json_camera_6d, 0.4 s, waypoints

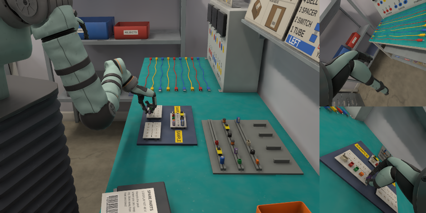R -40 16 1087, 11 90 42, 99 -9 -9, 2, tips 12 29 104, 13 49 105, 6 36 61. L -357 -301 1275, 1 91 42, -38 39 -84, 81, tips 13 10 103, 18 -89 104, 3 -89 105. Base. Camera 511, -2 -91 -42
{"right": {"position": [-0.040, 0.016, 1.087], "rotation": [0.040, -0.429, 0.902, 0.993, -0.086, -0.085], "gripper": 0.002, "thumb": [0.012, 0.029, 0.104], "index": [0.013, 0.049, 0.105], "middle": [0.006, 0.036, 0.061]}, "left": {"position": [-0.357, -0.301, 1.275], "rotation": [0.924, 0.148, -0.353, -0.383, 0.391, -0.837], "gripper": 0.081, "thumb": [0.013, 0.010, 0.103], "index": [0.018, -0.089, 0.104], "middle": [0.003, -0.089, 0.105]}, "base": [0.000, 0.000, 0.000]}

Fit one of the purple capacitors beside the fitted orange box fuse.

{"right": {"position": [-0.040, 0.018, 1.088], "rotation": [0.040, -0.432, 0.901, 0.992, -0.092, -0.088], "gripper": 0.000, "thumb": [0.013, 0.031, 0.104], "index": [0.013, 0.048, 0.105], "middle": [0.006, 0.036, 0.061]}, "left": {"position": [-0.357, -0.301, 1.275], "rotation": [0.924, 0.148, -0.353, -0.383, 0.392, -0.837], "gripper": 0.081, "thumb": [0.013, 0.010, 0.103], "index": [0.018, -0.089, 0.104], "middle": [0.003, -0.089, 0.105]}, "base": [0.000, 0.000, 0.000]}
